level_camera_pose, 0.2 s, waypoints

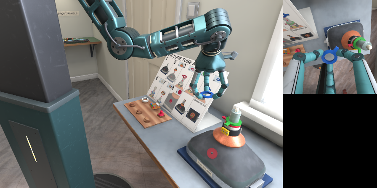R 233 273 541, 11 99 0, -24 2 -97, 39, tips 0 -29 152, 23 13 152, -24 14 152. Base. Camera 523, 0 45 89, 100 0 0
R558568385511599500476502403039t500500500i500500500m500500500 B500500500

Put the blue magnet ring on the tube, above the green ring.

R558565379503600500450501413025t500512496i483490492m516490493
